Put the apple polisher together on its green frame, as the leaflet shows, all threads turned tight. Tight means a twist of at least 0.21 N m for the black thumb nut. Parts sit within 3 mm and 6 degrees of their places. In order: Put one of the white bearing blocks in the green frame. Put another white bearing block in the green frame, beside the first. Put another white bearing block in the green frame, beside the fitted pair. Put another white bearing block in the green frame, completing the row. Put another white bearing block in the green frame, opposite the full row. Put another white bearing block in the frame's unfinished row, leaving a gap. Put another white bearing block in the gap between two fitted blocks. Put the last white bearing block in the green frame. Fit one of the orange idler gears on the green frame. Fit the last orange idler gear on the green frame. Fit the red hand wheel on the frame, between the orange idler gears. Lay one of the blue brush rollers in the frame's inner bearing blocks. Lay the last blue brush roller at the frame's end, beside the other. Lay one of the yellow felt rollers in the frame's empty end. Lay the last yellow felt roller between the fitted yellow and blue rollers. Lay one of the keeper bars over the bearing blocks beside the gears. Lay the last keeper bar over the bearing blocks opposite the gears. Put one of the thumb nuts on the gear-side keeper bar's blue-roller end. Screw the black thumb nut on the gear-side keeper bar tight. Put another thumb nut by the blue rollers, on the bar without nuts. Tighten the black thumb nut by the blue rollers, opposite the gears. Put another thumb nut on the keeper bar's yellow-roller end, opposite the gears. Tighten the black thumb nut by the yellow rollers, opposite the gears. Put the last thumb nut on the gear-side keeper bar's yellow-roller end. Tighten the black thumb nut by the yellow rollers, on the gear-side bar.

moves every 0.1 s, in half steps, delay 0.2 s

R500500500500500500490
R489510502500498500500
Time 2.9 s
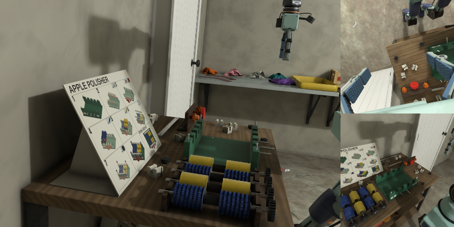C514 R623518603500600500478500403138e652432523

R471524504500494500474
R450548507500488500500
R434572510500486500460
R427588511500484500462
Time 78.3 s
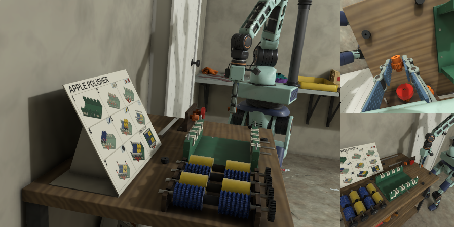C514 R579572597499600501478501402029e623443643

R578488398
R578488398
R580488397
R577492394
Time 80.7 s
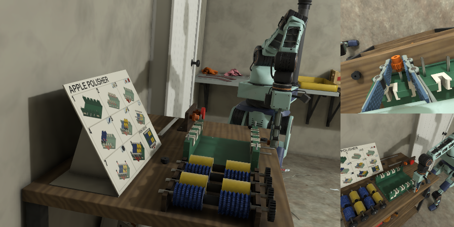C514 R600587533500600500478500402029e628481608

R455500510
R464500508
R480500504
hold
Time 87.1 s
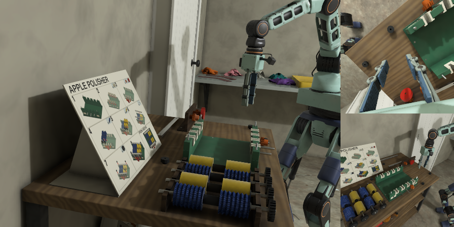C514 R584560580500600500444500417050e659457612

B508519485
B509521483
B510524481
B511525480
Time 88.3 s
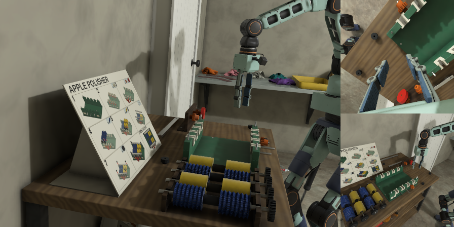C514 R575560568500600500429500430050e655457585

B516537469
B517539469
B517539469
B517539469
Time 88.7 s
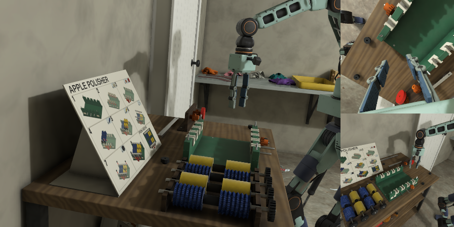C514 R570560563500600500423500436050e651457573

B517539468
B518540467
B518540468
B517539468
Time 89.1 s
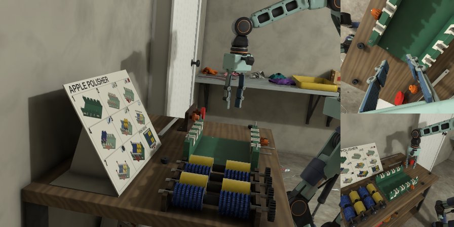C514 R564560558500600500417500444050e645457560

B517538469
B517539469
B517538469
B516537470
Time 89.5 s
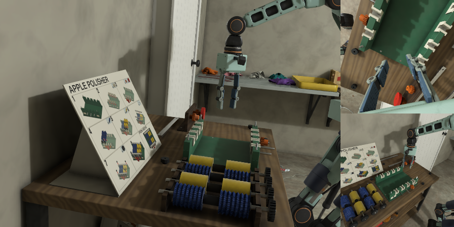C514 R557560554500600500412500452050e639457548

B515536471
B515535472
B514533473
B514531474
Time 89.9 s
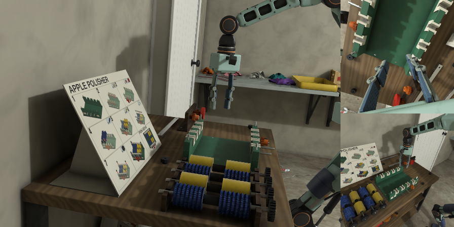C514 R551560551500600500408500461050e632457538

B513531475
B513530476
B512527478
B511525480
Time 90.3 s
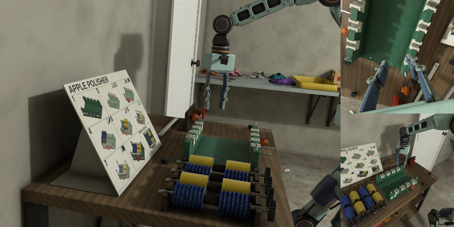C514 R546560549500600500405500468050e625457529

B510523481
B509522482
B508520484
B507517487
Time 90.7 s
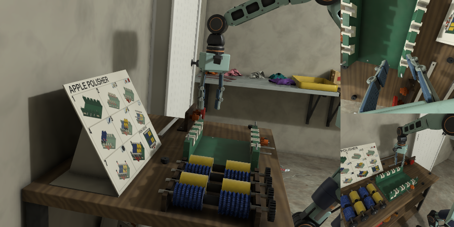C514 R541560547500600500404500473050e619457523

B506515488
B505512490
B504510492
B504508494
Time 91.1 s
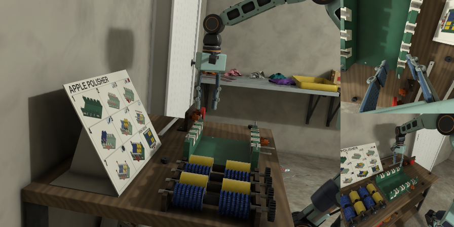C514 R538560546500600500403500477050e615457520

B503506496
B501503498
hold
hold
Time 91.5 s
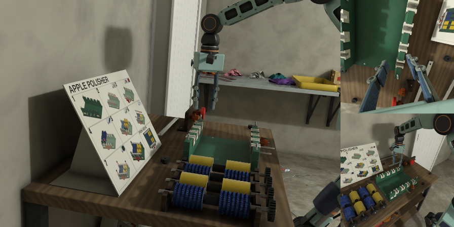C514 R537560546500600500402500478050e614457518

hold
hold
R497492524500484500500
R496488552500464500500
R494494586500442500500
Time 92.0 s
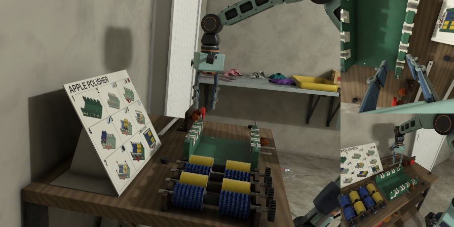C514 R537560546500600500403500477050e614457519

R490504606500426500500
R490514618500418500500
R490520618500418500500
R490528616500418500500
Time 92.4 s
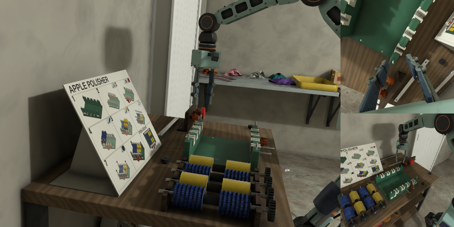C514 R536559566500600500423500436050e610461534

R493536603500426500500
R494542572501448501500
R496540538501472501500
R498524513501488501500
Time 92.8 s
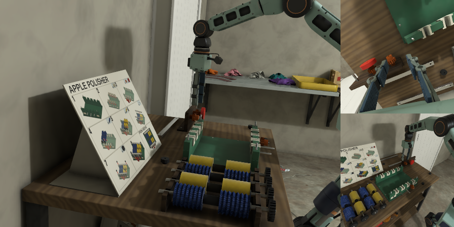C514 R534566589501600499470500405050e607470550

R498508504
R500500500
hold
R499504499
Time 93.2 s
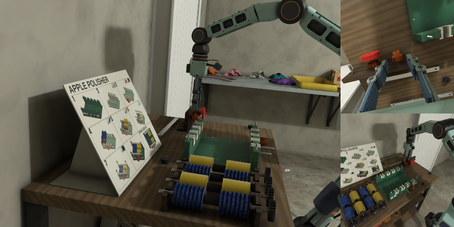C514 R534570593500600500478500402050e606472551

R499526499
R499550499
R500558500
R500546500
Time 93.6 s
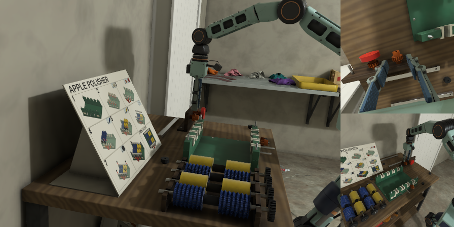C514 R533574592500600500478500402050e604474552

R503528500
hold
hold
R500498500500500500470
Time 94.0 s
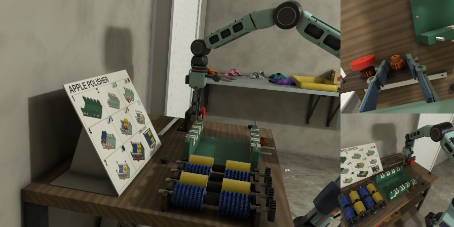C514 R534583592500600500478500402050e603477552

hold
hold
hold
hold
